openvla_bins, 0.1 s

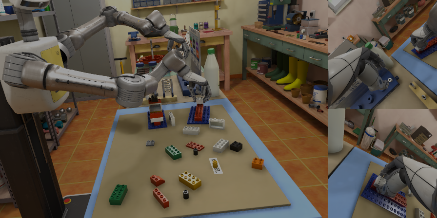R 173 -47 1292, 9 92 38, 98 -1 -21, 25, tips 15 31 134, 25 72 135, 7 72 136, -11 47 60. L 78 -277 1447, 9 92 37, -98 2 19, 44, tips 14 -21 134, 26 -81 135, 7 -81 135, -11 -44 71. Base. Camera 520, -9 -92 -37

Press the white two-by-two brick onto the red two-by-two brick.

127 130 128 128 126 128 26 128 128 128 128 128 128 128 128 128 128 128 128 128 128 128 128 128 128 108 128 128 128 128 128 128 128 128 128 128 128 128 128 128 128
